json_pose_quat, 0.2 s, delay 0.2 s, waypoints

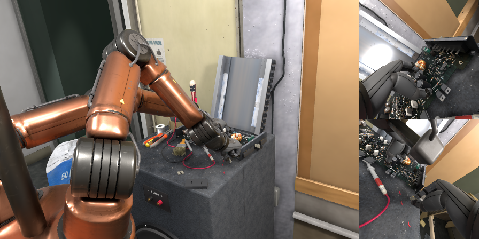R 506 -309 27, 22 7 -97, 78 -61 13, 0, tips 13 35 104, 13 47 105, 6 38 53, -8 36 47. L 638 -257 27, 16 -12 -98, -79 58 -19, 40, tips 13 -12 105, 20 -64 105, 5 -66 105, -8 -36 47. Camera -396 -509 579, 85 34 -39, 33 -94 -10
{"right": {"position": [0.506, -0.309, 0.027], "rotation": [0.015, 0.890, 0.441, 0.115], "gripper": 0.000, "thumb": [0.013, 0.035, 0.104], "index": [0.013, 0.047, 0.105], "middle": [0.006, 0.038, 0.053], "ring": [-0.008, 0.036, 0.047]}, "left": {"position": [0.638, -0.257, 0.027], "rotation": [0.044, -0.448, 0.889, -0.087], "gripper": 0.040, "thumb": [0.013, -0.012, 0.105], "index": [0.020, -0.064, 0.105], "middle": [0.005, -0.066, 0.105], "ring": [-0.008, -0.036, 0.047]}}

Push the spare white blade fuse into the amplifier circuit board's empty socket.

{"right": {"position": [0.508, -0.309, 0.021], "rotation": [0.013, 0.889, 0.443, 0.116], "thumb": [0.015, 0.045, 0.100], "index": [0.015, 0.039, 0.102], "ring": [-0.008, 0.035, 0.048]}, "left": {"position": [0.637, -0.255, 0.020], "rotation": [0.042, -0.448, 0.888, -0.090], "gripper": 0.026, "thumb": [0.018, -0.038, 0.099], "index": [0.018, -0.049, 0.102], "middle": [0.005, -0.052, 0.101], "ring": [-0.008, -0.037, 0.047]}}
